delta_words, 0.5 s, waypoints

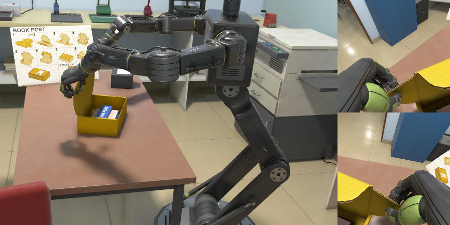R -289 568 1729, -2 94 -34, -100 0 7, 9, tips 15 36 124, 21 60 125, 4 60 125, -12 60 122, -27 62 110. L -307 568 1417, 1 94 35, 100 1 -6, 5, tips 16 -39 122, 21 -58 124, 4 -60 125, -12 -60 122, -27 -62 109. Base. Camera 762, 3 40 91, 100 -8 0

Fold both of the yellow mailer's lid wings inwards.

R right 0 close 2t500498500i500500500m500500500r500498500l500498500 L right 0 open 1t499504502i500501501m500502500r500501500l499501500 B500500500
